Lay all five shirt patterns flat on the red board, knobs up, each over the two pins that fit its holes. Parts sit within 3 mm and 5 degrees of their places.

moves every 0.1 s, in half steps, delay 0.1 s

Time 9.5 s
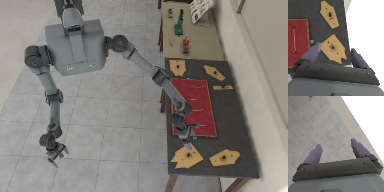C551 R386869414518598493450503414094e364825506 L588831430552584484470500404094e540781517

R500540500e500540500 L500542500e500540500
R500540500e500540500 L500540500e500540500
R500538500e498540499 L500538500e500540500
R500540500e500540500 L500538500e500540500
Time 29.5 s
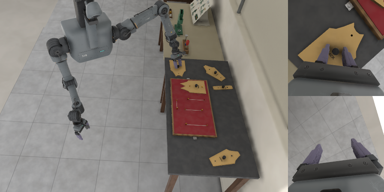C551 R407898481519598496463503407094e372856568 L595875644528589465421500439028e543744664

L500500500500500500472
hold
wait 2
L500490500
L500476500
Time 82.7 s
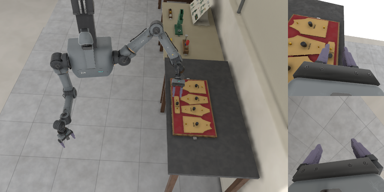C551 R369942486516598490437503423094e361900579 L578850536493559419400500509042e533756617

hold
hold
hold
hold
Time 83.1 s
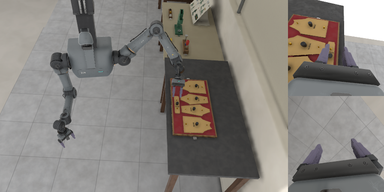C551 R369942486516598490437503423094e361900579 L578850536493559419400500509042e533756617

done
